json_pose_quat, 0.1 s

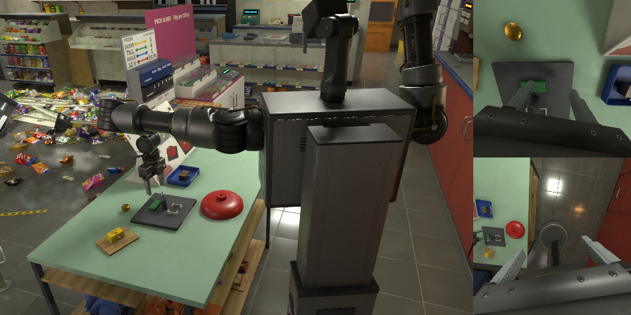R 450 -78 1393, 0 0 -100, 0 -100 0, 110. L 429 570 861, 0 0 -100, 84 -54 0, 69. Base. Camera -776 280 1623, 88 -4 -47, -5 -100 -2
{"right": {"position": [0.450, -0.078, 1.393], "rotation": [0.000, -1.000, 0.000, 0.000], "gripper": 0.110}, "left": {"position": [0.429, 0.570, 0.861], "rotation": [0.000, -0.878, -0.478, -0.003], "gripper": 0.069}, "base": [0.000, 0.000, 0.000]}

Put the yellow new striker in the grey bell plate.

{"left": {"position": [0.374, 0.598, 0.861], "rotation": [0.000, -0.891, -0.454, 0.000]}}
